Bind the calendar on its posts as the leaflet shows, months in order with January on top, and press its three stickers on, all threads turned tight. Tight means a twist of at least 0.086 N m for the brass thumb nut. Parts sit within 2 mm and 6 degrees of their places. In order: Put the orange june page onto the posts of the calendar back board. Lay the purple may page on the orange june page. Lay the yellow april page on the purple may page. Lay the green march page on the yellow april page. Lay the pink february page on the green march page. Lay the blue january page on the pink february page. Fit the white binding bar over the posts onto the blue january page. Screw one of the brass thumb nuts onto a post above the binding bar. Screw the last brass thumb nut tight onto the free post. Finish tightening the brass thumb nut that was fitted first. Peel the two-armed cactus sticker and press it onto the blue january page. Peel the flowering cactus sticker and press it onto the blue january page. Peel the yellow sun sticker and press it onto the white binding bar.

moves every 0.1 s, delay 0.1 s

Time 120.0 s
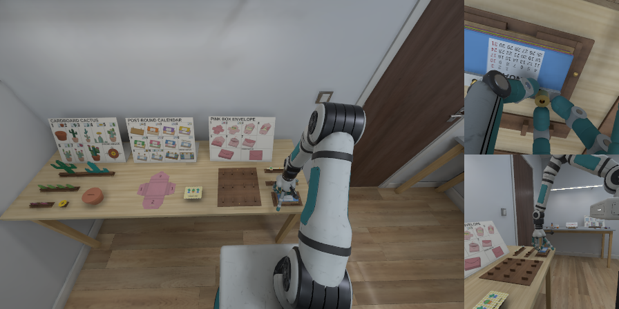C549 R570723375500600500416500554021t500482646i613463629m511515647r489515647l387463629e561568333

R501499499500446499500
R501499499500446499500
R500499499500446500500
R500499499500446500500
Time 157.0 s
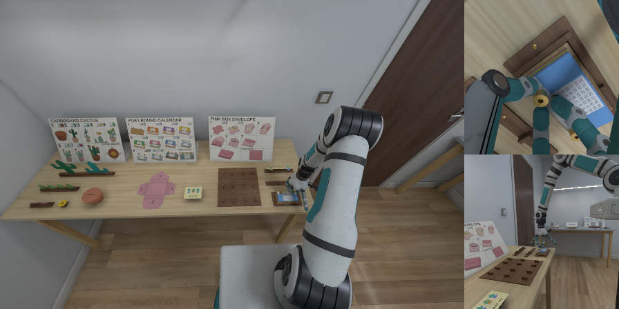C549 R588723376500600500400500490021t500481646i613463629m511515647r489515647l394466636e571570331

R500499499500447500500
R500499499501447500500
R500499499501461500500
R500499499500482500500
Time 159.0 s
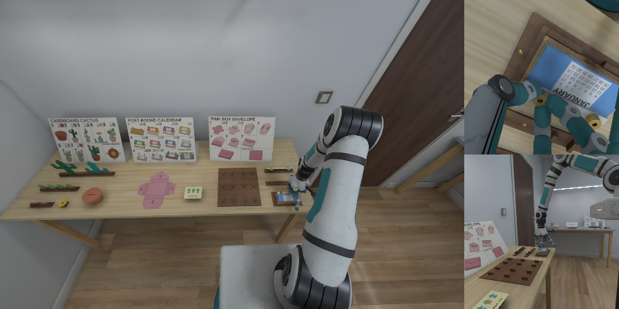C549 R588723376500600500413500548010t500486646i604466637m507510646r493512647l401468640e571570331

R501499499500552501500i494502504l498500498
R501499499500553500500t500508496i493502504m497495497
R500499499500553500500i493502504
R500499499500552500500
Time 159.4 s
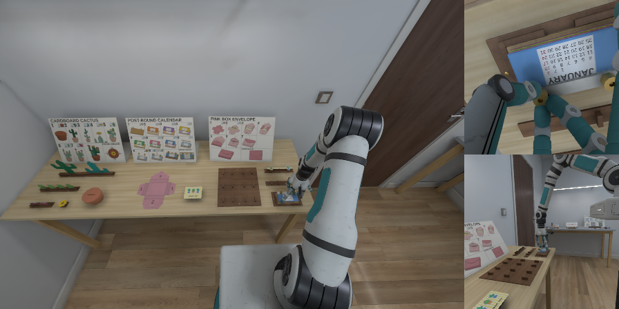C549 R588723376500600500472500596010t500486646i597469642m508509646r493511646l405469643e571570331

R500499498500552500500i496501502
R500499498500552500500
R500499498500553500500
R500499498500553500500i498501501
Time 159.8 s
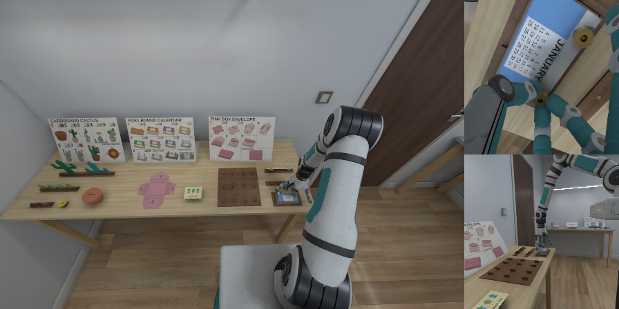C549 R588723376500600500547500588010t500486646i591470644m508509646r493511646l405469643e571570331

R500499498500552500500
R500500499500552501500
R499500499501553501500
R499499499500553500500
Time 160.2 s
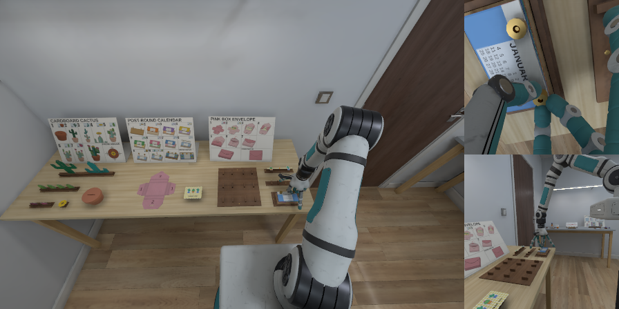C549 R588723376500600500596500529010t500486646i589471645m508509646r493511646l405469643e571570331

R500499498500552500500
R500499499500552500500
R499499499500552500500r502490496
R499499499500552500500
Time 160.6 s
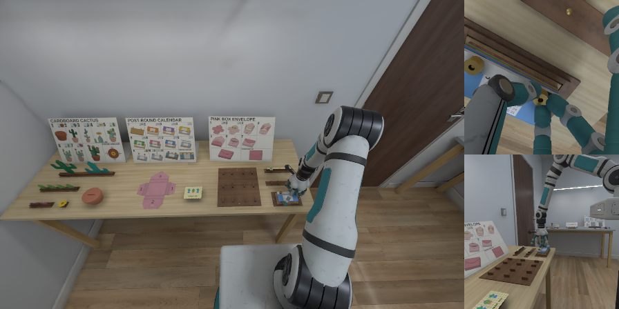C549 R588723376500600500588500453010t500486646i589471645m508509646r493511646l405469643e571570331

R500499499500553500500
R500499499500553500500
R499499499500552500500
R499499500500549500500
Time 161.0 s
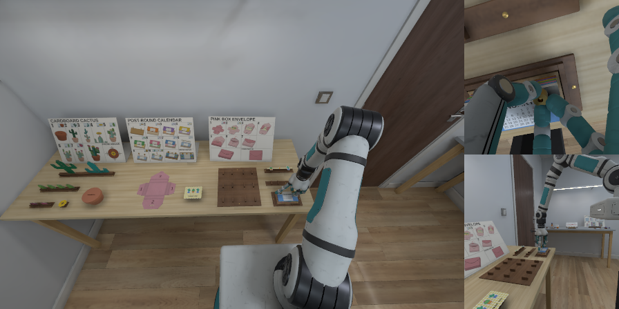C549 R588723376500600500530500405010t500486646i589471645m508509646r493511647l405469643e571570331

R500499500500531500500
R500499499500511500500
hold
hold
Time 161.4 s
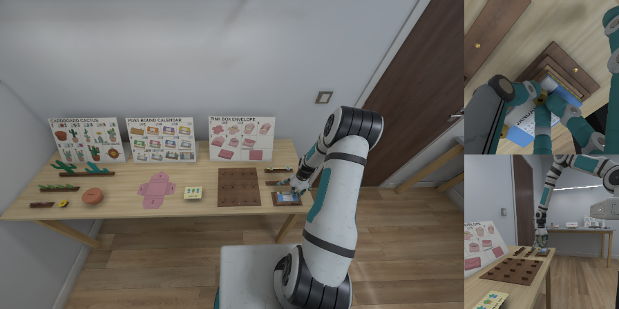C549 R588723376500600500483500401010t500486646i589471645m508509646r493511647l405469643e571570332

R500499500501498500500t500504498m498498499r501495498l498499498
R500499500501494500500t500499500m500499500r501500500l499500500
R500499499500476500500m500501500r499500500
R500499499500457499500t500499500m501500500r499501500
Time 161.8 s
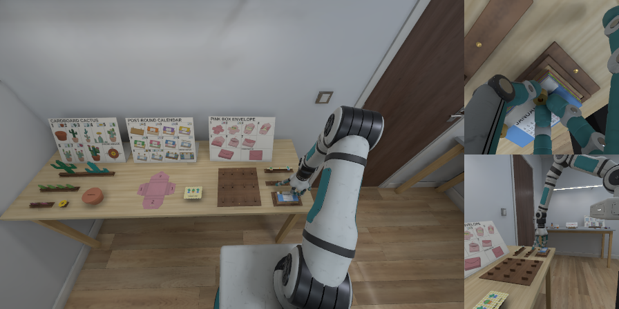C549 R588723376500600500487500401011t500485647i589471645m508510647r493512647l406470644e571570331

R500499499500448499500m501501499
R499499499500446500500t500499499i502499499m501501499r499502499
R500499499500446500500t500496499i504499498m503503499r497504499l497499498
R500499499500446500500t500497500m503504500
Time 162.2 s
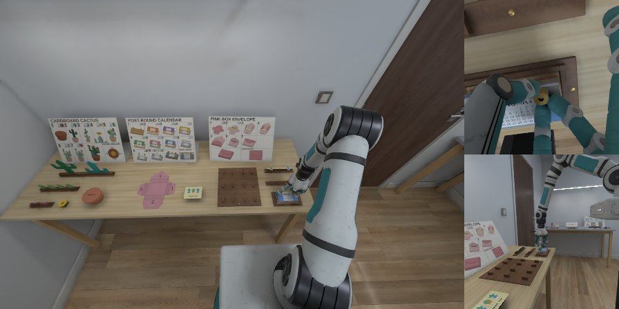C549 R588723376500600500555500416014t500484647i589471645m509511646r492513647l405470643e571570331

R500499499500446500500t500499500i506498496m502503500l495498497
R500499499500446500500i513496492r499501501l491496493
R500499499500446500500i513496492l489496491
R500500499500446500500i512496491r499499500l492497493
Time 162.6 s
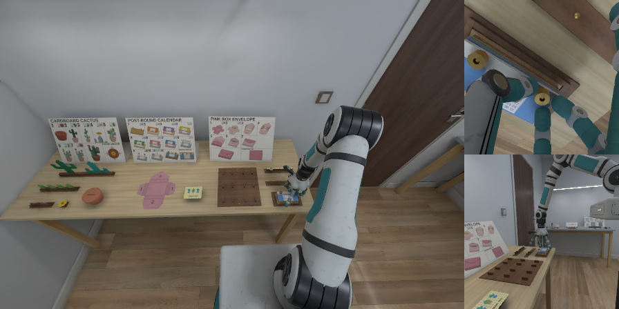C549 R588723376500600500598500482021t500481646i596469641m512515646r490516646l399467639e571570331

R500500499500447500500i509497492m499500501l494498495
R500499499500447500500i507497494
R500499499500446500500
R500499499500446500500i503499498l496499497
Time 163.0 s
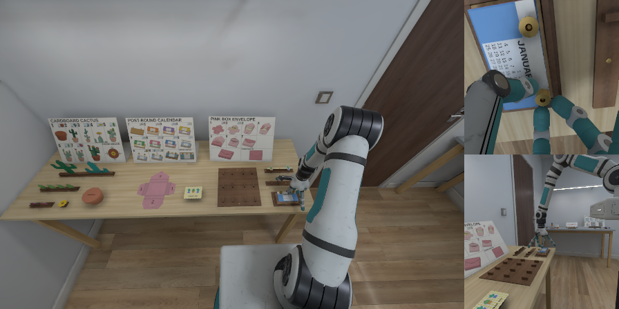C549 R587723376500600500582500557021t500482646i610464631m511515647r489515646l395466636e571570331

R500499499500446500500l496499497
R501499499500446500500
R501499499500446500500l496499496
R500499499500447499500
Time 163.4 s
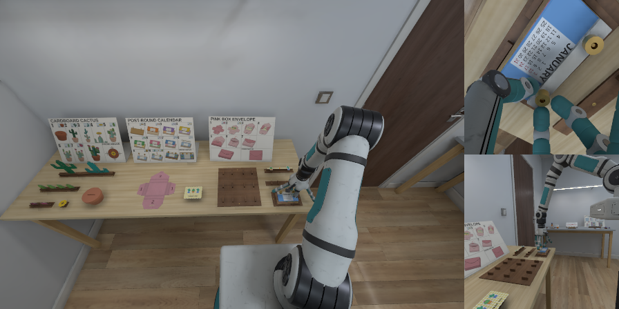C549 R588723376500600500515500599021t500482646i612463630m511515647r489515646l392465633e571570331

R500499500500447499500
R500499500500450500500
R500499499500468500500l494498494
R500499499500488500500
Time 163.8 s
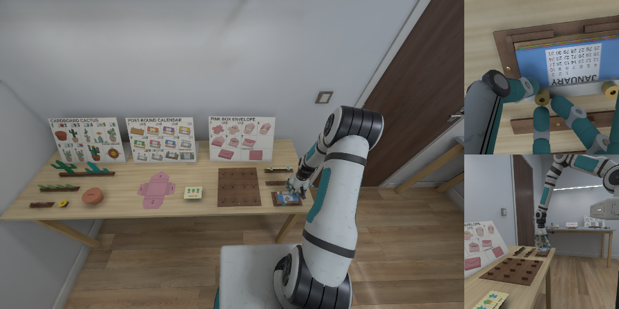C549 R588723376500600500442500581021t500482646i612464630m511515647r489515646l392465634e571570331

hold
Rl496499496
R500500499t500501500m498498499r501499500l497499497
R500500499500502500500t500504500m497495499r503496500
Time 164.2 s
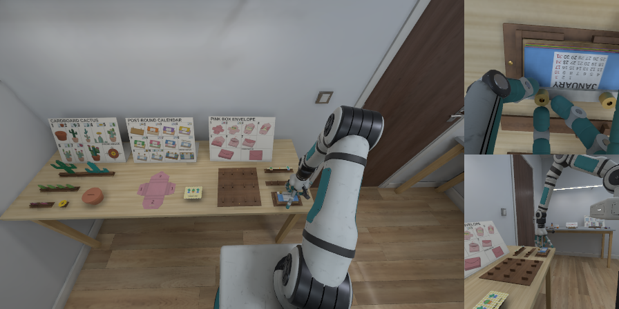C549 R588723376500600500433500575021t500482646i612464630m511515647r489515646l390465632e571570331

R500499499500504500500m497496500
R500499499500504500500t500504500m497496500r503496500
R500499499500507500500t500504500m500501500r503496500
R500499499500524500500t500504500r500500499
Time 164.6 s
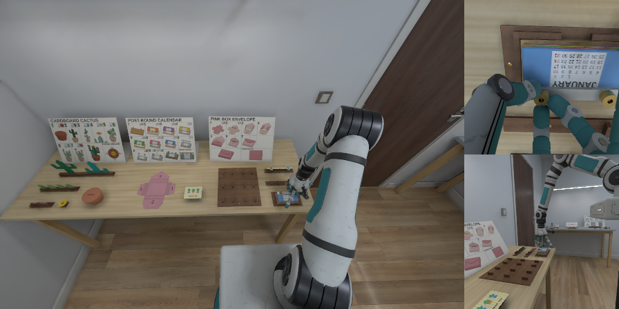C549 R588723376500600500437500578013t500486646i612464630m509511647r491512647l390465632e571570331

R500499499500543500500t500502499m497497498r502497498
R500500499500552500500t500504496i498501501m495493496r503495496l499499499
R500500499500553500500t500507495i495502505m493491495r505492495l503501502
R500499499500553500500i492502506r505493496l506502505
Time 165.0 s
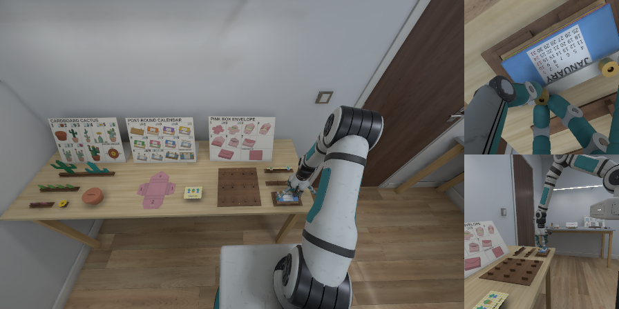C549 R588723376500600500495500600011t500487646i610464632m509511647r492511646l390464632e571570332

R500499499500554500500i493502505r505495497l507502506
R500499499501554500500i494502504m494494496l505501503
R500499499501553500500i494502504l503501502
R500499499500553500500i494502504
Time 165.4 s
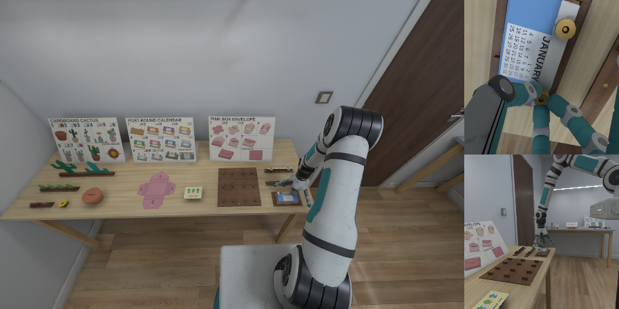C549 R588723376500600500568500574011t500487646i602467638m508510647r492511646l399467639e571570331

R500499499500554500500i493502504l505502503
R500499499500554500500i493502504
R500499499500553500500i494502504
R500499499500553500500i494502503l504501502
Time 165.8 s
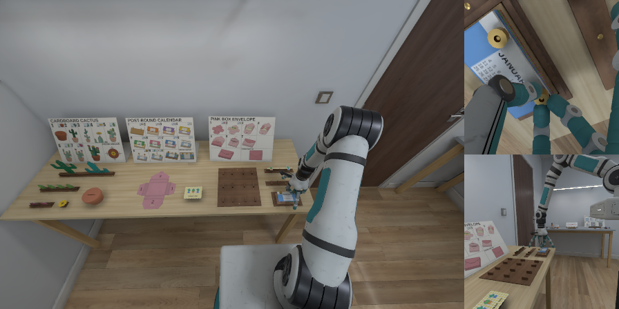C549 R588723376500600500600500503011t500487646i594469642m508510647r492511646l404469642e571570331

R500499499501553500500l504501502
R500499499501553500500i498501500l504501502
R500499499500554500500i499500500l504501502
R500499499500554501500
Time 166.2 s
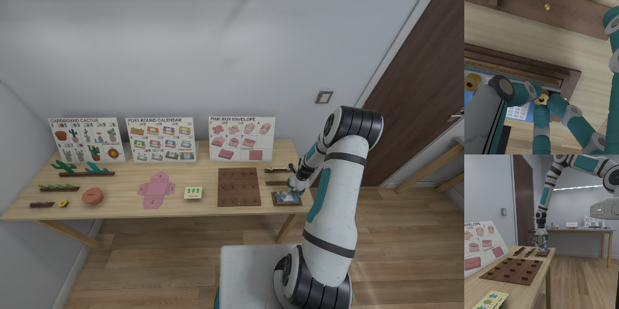C549 R588723376500600500573500431011t500487646i589471645m508510647r492511646l407470644e571570331

R500499499500553500500
R500499499500553500500l502501501
R500499499500550500500
R500499499500532500500
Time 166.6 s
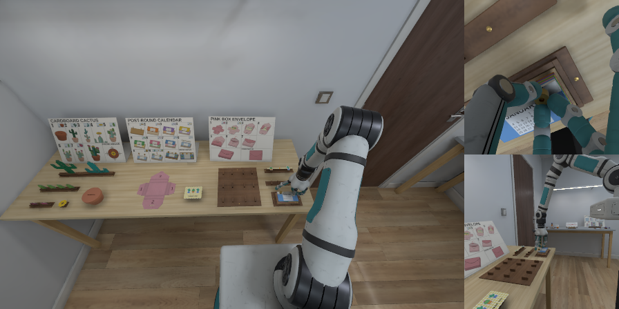C549 R588723376500600500502500400011t500487646i589471645m509510647r493511646l410471645e571570331

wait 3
Rt500504498m496497498r502497498
Rt500501500m501500500r501500500
Rt500499500r500501500
Rm500501500r500501500
